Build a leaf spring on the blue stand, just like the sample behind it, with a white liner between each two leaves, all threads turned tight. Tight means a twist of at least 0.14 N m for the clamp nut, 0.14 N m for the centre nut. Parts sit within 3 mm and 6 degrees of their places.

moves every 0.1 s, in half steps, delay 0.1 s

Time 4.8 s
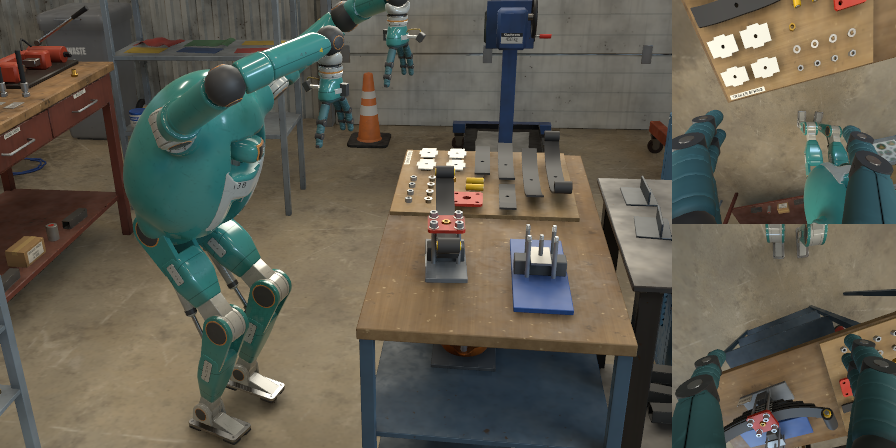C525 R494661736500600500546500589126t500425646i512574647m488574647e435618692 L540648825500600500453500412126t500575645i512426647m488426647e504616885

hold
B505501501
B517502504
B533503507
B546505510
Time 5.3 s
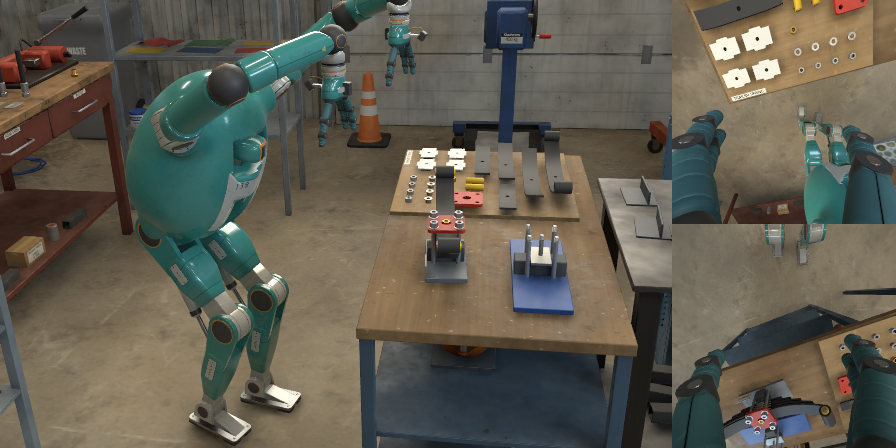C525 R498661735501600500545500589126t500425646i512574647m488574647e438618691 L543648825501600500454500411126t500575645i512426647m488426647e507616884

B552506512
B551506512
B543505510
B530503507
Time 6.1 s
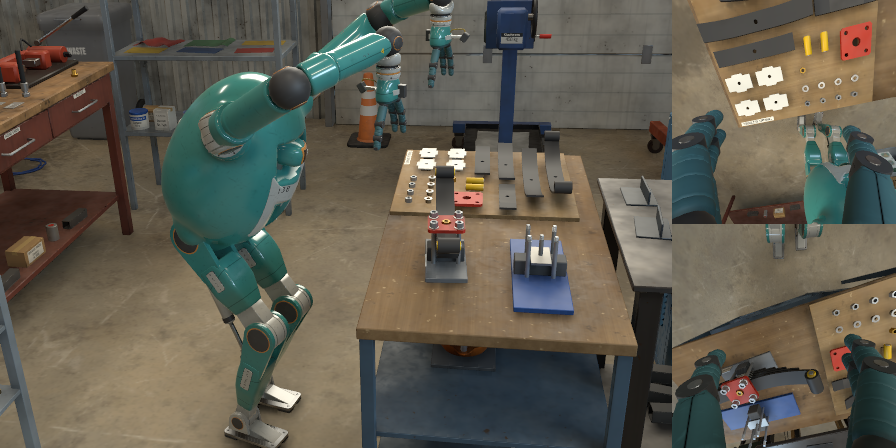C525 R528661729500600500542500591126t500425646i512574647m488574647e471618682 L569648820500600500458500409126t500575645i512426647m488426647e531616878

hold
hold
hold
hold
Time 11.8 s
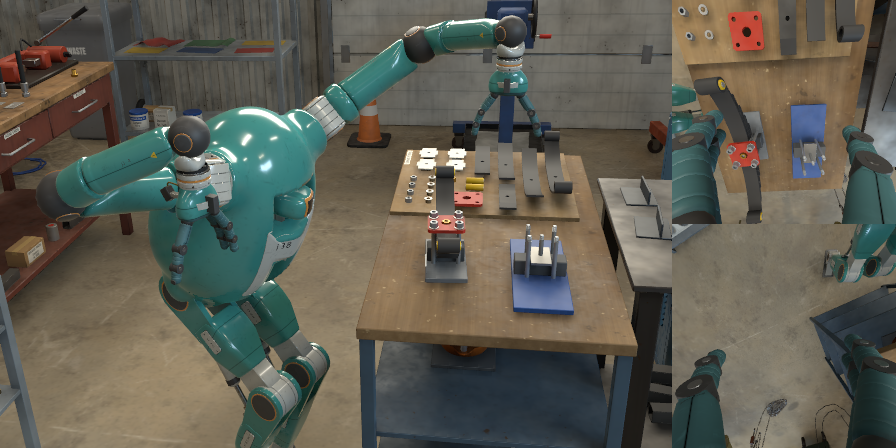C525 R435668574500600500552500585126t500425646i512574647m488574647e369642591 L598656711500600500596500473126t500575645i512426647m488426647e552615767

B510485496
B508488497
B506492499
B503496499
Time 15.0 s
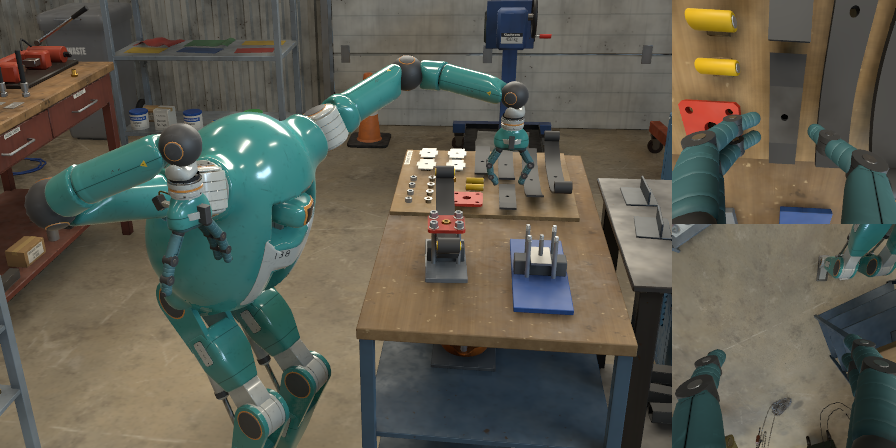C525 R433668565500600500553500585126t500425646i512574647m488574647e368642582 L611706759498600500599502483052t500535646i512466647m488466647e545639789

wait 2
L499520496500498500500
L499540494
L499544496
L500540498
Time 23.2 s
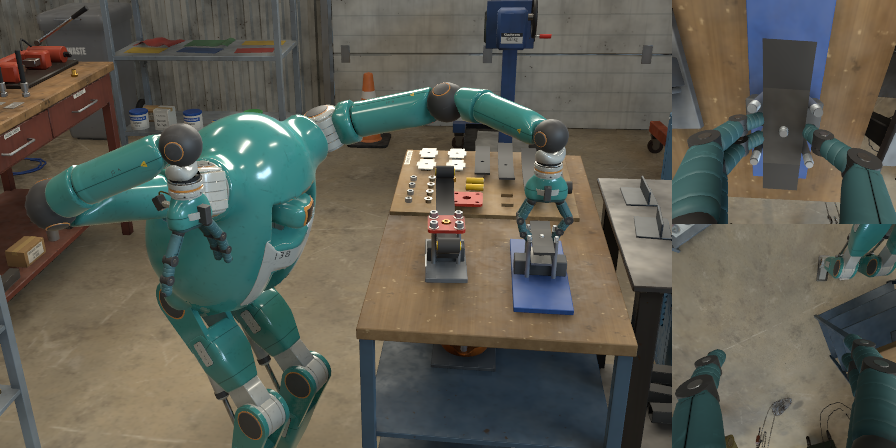C525 R433668565500600500553500585126t500425646i512574647m488574647e368642582 L609699655499600501599502484039t500528645i512472647m488472647e562638711

hold
hold
hold
L500496502502500502500
L500498502
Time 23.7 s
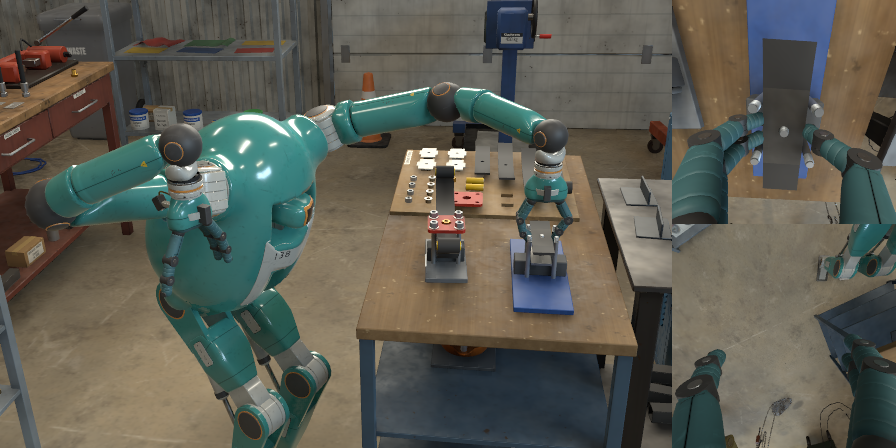C525 R433668565500600500553500585126t500425646i512574647m488574647e368642582 L609699655498600501599502484039t500528645i512472647m488472647e562638711

L500504502
L500508502
L500508502
L500508502
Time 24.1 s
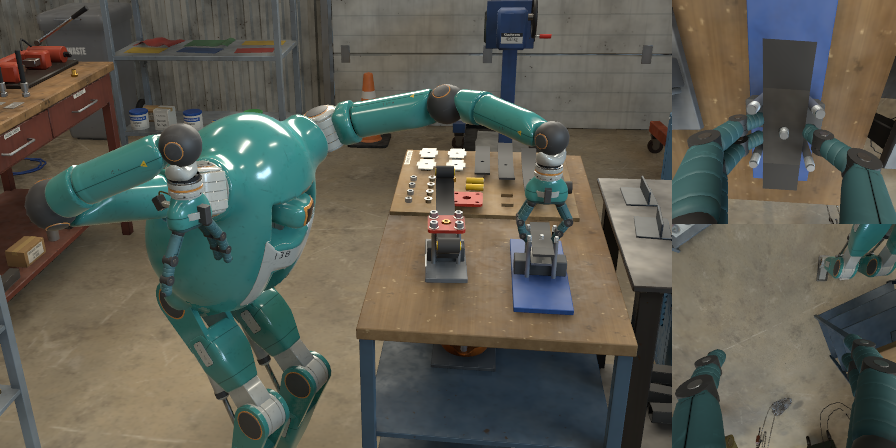C525 R433668565500600500553500585126t500425646i512574647m488574647e368642582 L609700655498600502599503484039t500528645i512472647m488472647e562639710

L500508502
L501510504
L501510504
L500510502
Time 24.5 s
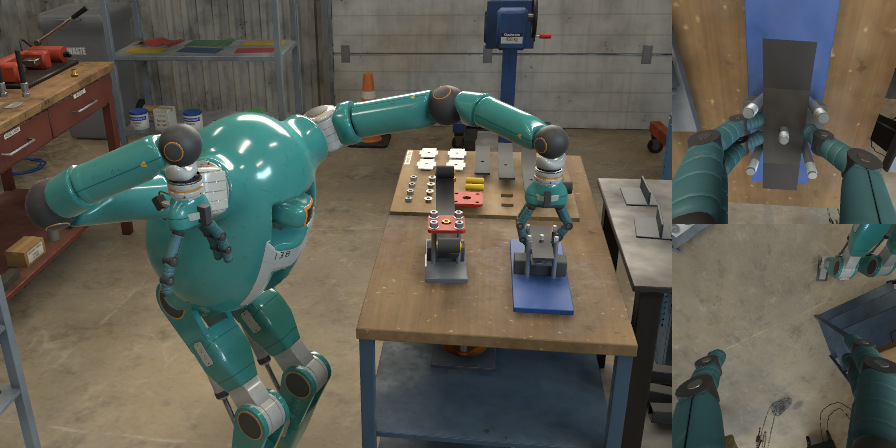C525 R433668565500600500553500585126t500425646i512574647m488574647e368642582 L609703655498600502599502484039t500528645i512472647m488472647e563639711

L500510502
L501510504
L501508504
L500508502
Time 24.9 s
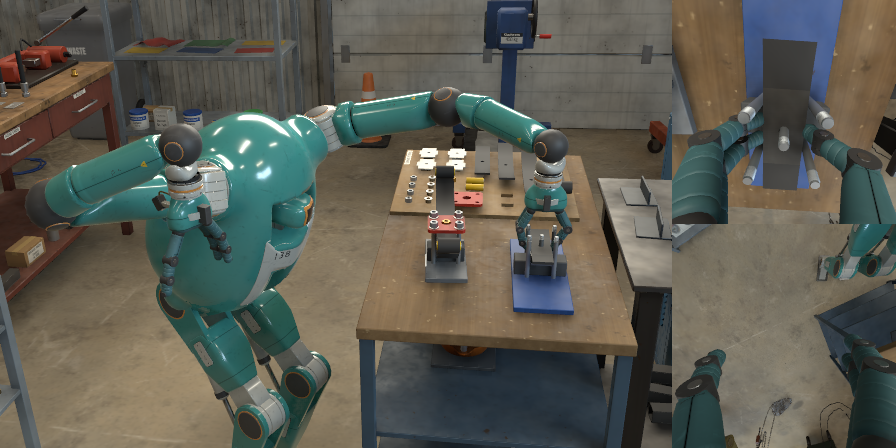C525 R433668565500600500553500585126t500425646i512574647m488574647e368642582 L609705655498600502599503484039t500528645i512472647m488472647e563640711

L500510502
L501510504
L501508504
L501508504
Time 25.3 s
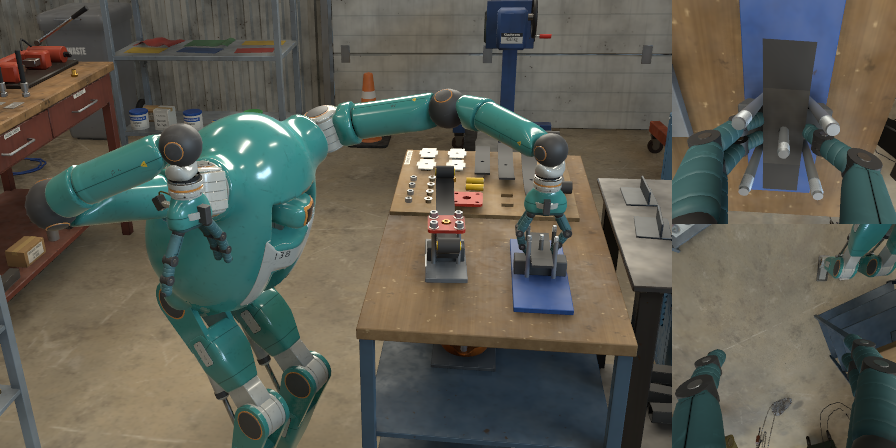C525 R433668565500600500553500585126t500425646i512574647m488574647e368642582 L609707655498600502599503484039t500528645i512472647m488472647e563641711

L500510502
L500508502
L501504504
hold
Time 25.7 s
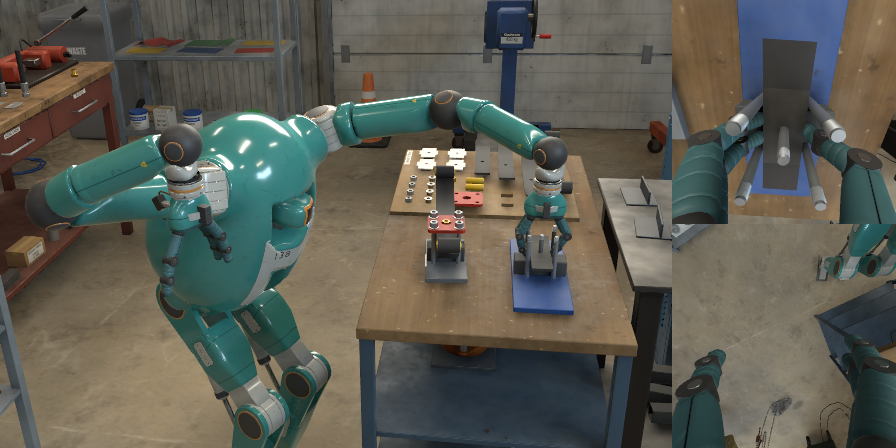C525 R433668565500600500553500585126t500425646i512574647m488574647e368642582 L609709655498600502599502484039t500528645i512472647m488472647e564642711

hold
L500498500500500500500
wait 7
L500500500t500484495i500514496m500514496
Lt500495499i500505499m500505499
Lt500501500i500499500m500499500
Lt500502500i500498500m500498500
Lt500503500i500497500m500497500
Lt500504500i500496500m500496500
Lt500504500m500496500
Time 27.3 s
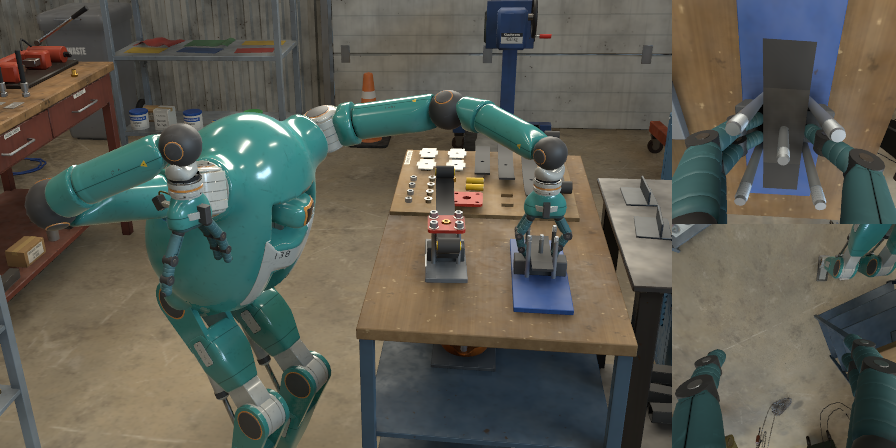C525 R433668565500600500553500585126t500425646i512574647m488574647e368642582 L609709655498600502599502484045t500531645i512470647m488469647e564642711

hold
Lm500499500
hold
hold
L500474502t500508500i500492500m500492500
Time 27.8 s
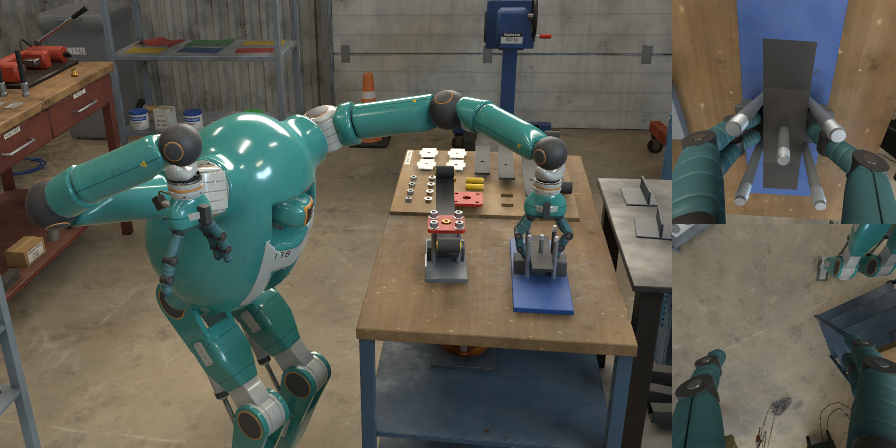C525 R433668565500600500553500585126t500425646i512574647m488574647e368642582 L609709655498600502599502484051t500535645i512467647m488466647e564642711

L501446504
L499416508
L497404521
L493424562m500499500
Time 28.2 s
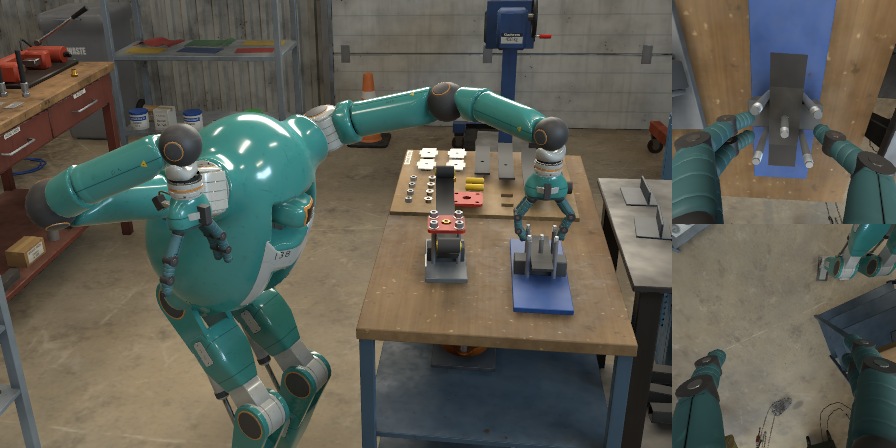C525 R433668565500600500553500585126t500425646i512574647m488574647e368642582 L609695656498600501599502484066t500542645i512459647m488459647e563638712

L487458605
L484480626
L482490628
L482498628
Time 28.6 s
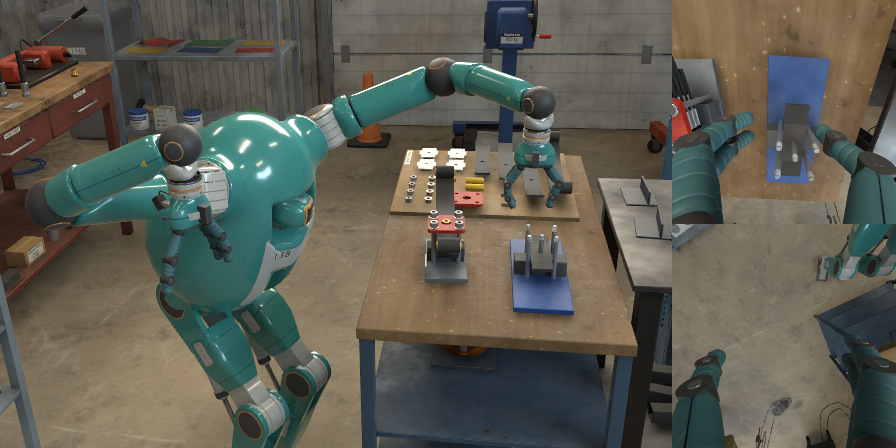C525 R433668565501600500553500585126t500425646i512574647m488574647e368642582 L606686679499600501599501484067t500542645i512459647m488459647e563628734

L482500626e477496619
L482502628e469500611
L484502628
L482506628500500502500
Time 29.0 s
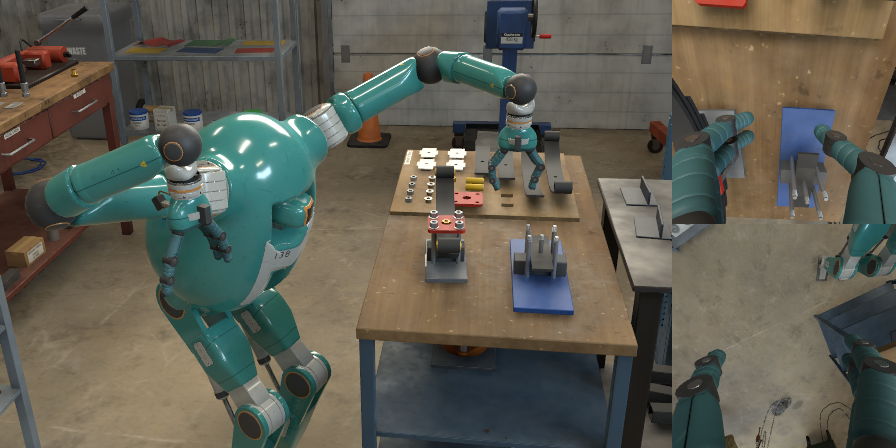C525 R433668565501600500553500585126t500425646i512574647m488574647e368642582 L602687706499600501599501484067t500542645i512459647m488459647e558627761

L482506626
L482508626
L482510626
L482510626
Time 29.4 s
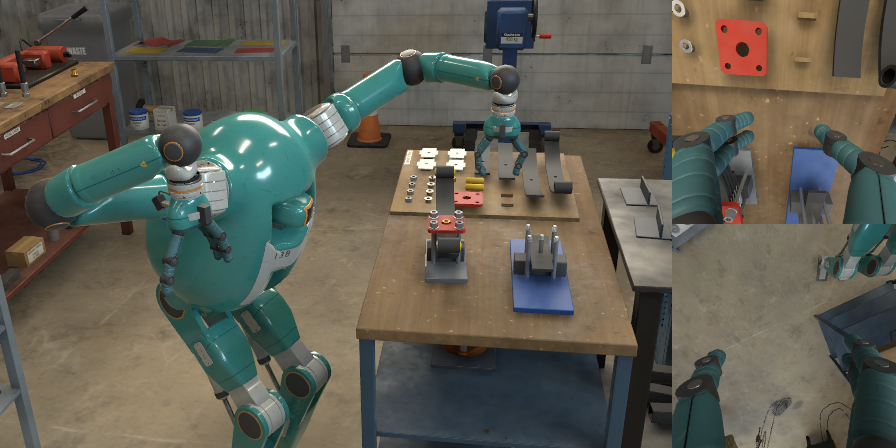C525 R433668565501600500553500585126t500425646i512574647m488574647e368642582 L598688734499600501599501484067t500542645i512459647m488459647e548633783

L482512628
L484514628500502502500
L484514626e445542550
L482514626e446542544
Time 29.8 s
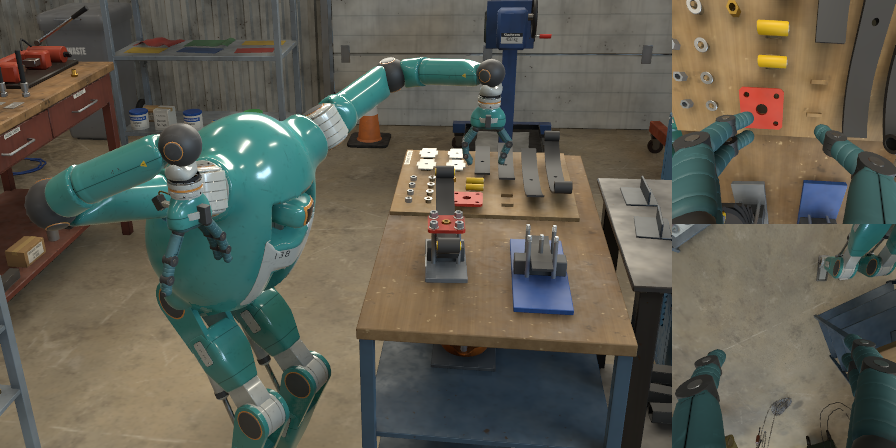C525 R433668565501600500553500585126t500425646i512574647m488574647e368642582 L595691762498600500599502483067t500542645i512459647m488459647e535642799

L481516624e445536538
L482520626e450516529
L482522626
L482522626
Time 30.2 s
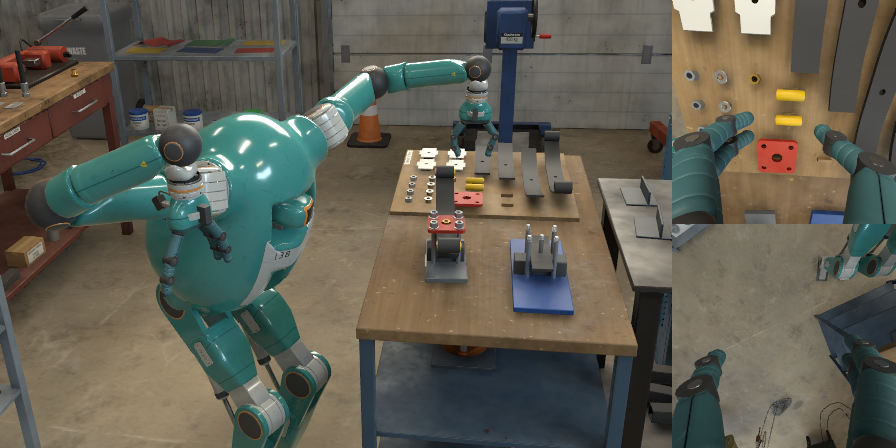C525 R433668565500600500553500585126t500425646i512574647m488574647e368642582 L591695789498600500599502483067t500542645i512459647m488459647e522649808

L483524622e464492513
L484528613e475494510
L486528601e485504506
L489530580502500500500e492508503
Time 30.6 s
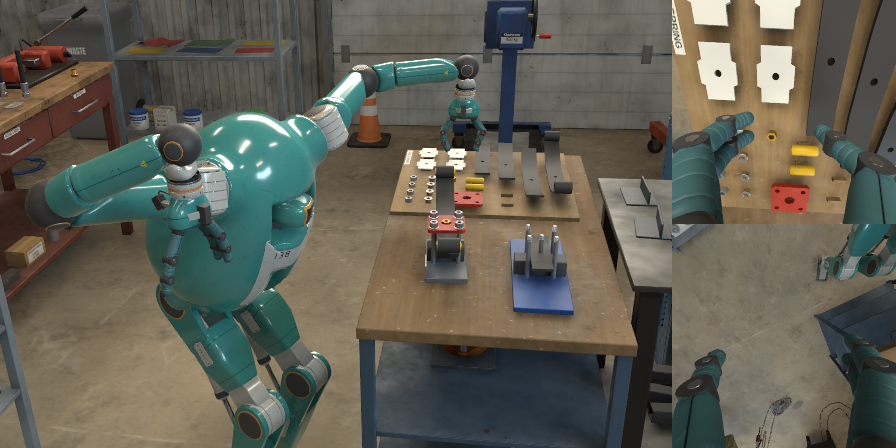C525 R433668565501600500553500585126t500425646i512574647m488574647e368642582 L587701815498600500599502483067t500542645i512459647m488459647e515649811

L489530562
L493524539
L497520521
L501512508
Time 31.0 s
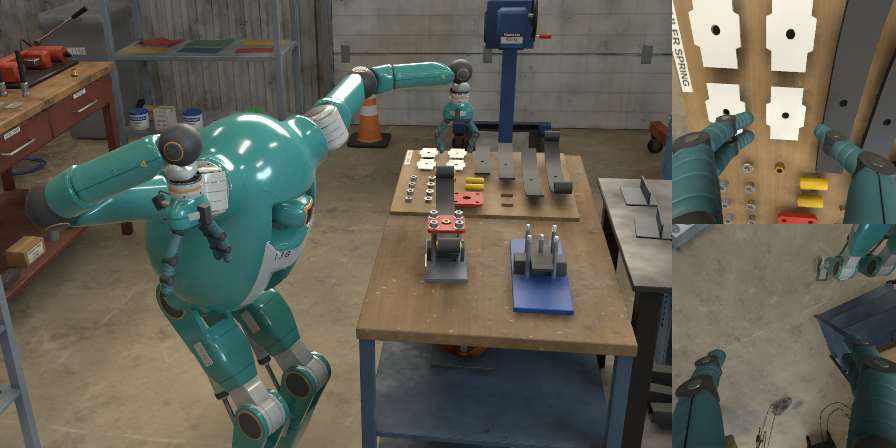C525 R433668565501600500553500585126t500425646i512574647m488574647e368642582 L585707827498600500599502483067t500542645i512459647m488459647e514650811

L500504502
hold
hold
hold
L501518494
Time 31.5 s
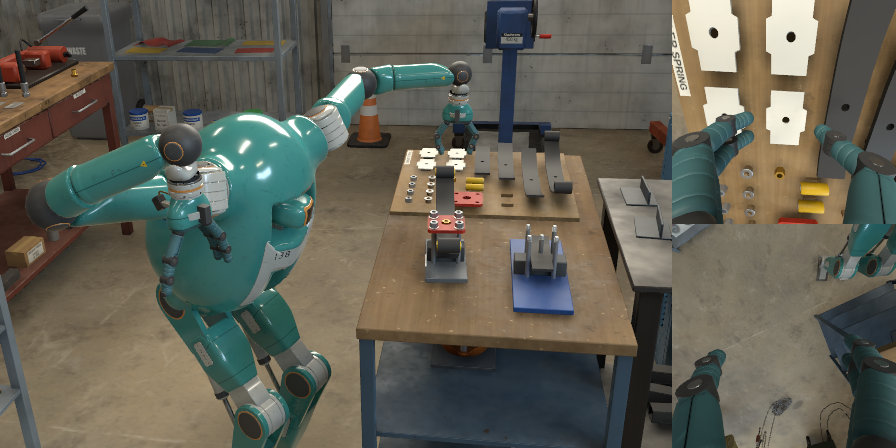C525 R433668565500600500553500585126t500425646i512574647m488574647e368642582 L585708827498600500599502483067t500542645i512459647m488459647e514651811

L503536490
L501540494
L500536498e500514502
L500528498
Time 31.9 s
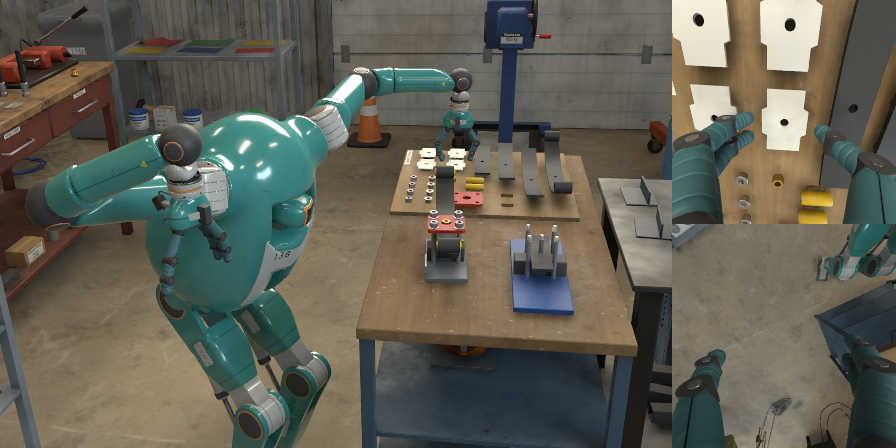C525 R433668565500600500553500585126t500425646i512574647m488574647e368642582 L586714826498600500599502483067t500542645i512459647m488459647e514651811

L500518500
L500508500
L500502500
hold
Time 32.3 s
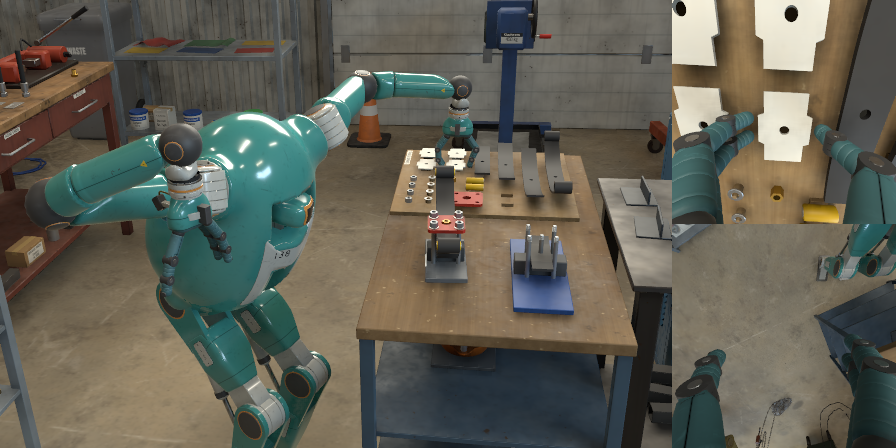C525 R433668565500600500553500585126t500425646i512574647m488574647e368642582 L586718826498600500599502483067t500542645i512459647m488459647e514653811

L500500500500498500500
L500500500
hold
hold
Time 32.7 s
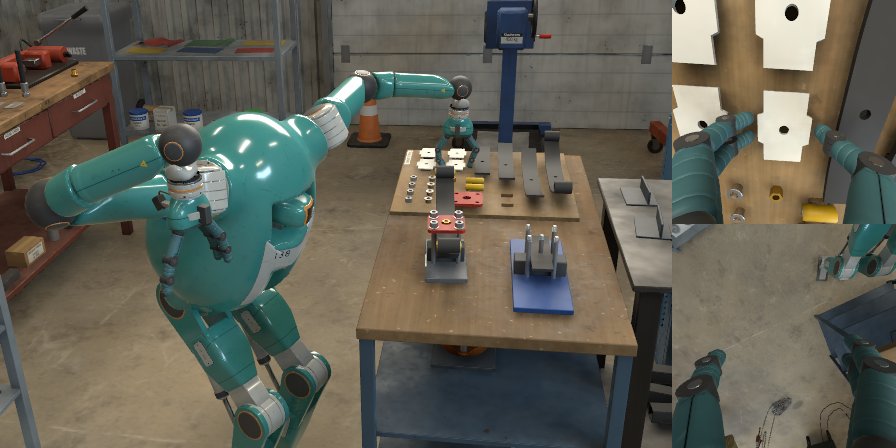C525 R433668565500600500553500585126t500425646i512574647m488574647e368642582 L586718826498600500599502484067t500542645i512459647m488459647e514653811

Lt500495500i500505500m500505500
hold
Lt500495500i500505500m500505500
Lt500495500i500505500m500505500
Lt500495500i500505500m500505500
Lt500501500i500501500m500501500
